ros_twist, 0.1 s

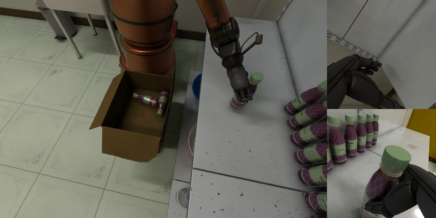R 548 -608 750, 57 7 -82, 11 -99 0, 41, tips 12 13 104, 18 66 105, 3 68 106, -10 66 102. L 427 -46 890, 0 0 -100, -100 0 0, 81, tips 13 10 103, 18 -89 104, 3 -89 105, -11 -90 102. Camera 322 -978 1191, -10 48 -87, 98 20 0

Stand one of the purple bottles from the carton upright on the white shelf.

right_twist: {linear: {x: 0.005, y: -0.001, z: -0.014}, angular: {x: -0.02, y: -0.02, z: -0.04}}
right_gripper: {position: 0.026}
right_thumb: {thumb_x: 0.000, thumb_y: 0.000, thumb_z: 0.000}
right_index: {index_x: 0.000, index_y: 0.000, index_z: 0.000}
right_middle: {middle_x: 0.000, middle_y: 0.000, middle_z: 0.000}
right_ring: {ring_x: 0.000, ring_y: 0.000, ring_z: 0.000}
left_twist: {linear: {x: 0.000, y: 0.000, z: 0.000}, angular: {x: 0.00, y: 0.00, z: 0.00}}
left_gripper: {position: 0.081}
left_thumb: {thumb_x: 0.000, thumb_y: 0.000, thumb_z: 0.000}
left_index: {index_x: 0.000, index_y: 0.000, index_z: 0.000}
left_middle: {middle_x: 0.000, middle_y: 0.000, middle_z: 0.000}
left_ring: {ring_x: 0.000, ring_y: 0.000, ring_z: 0.000}
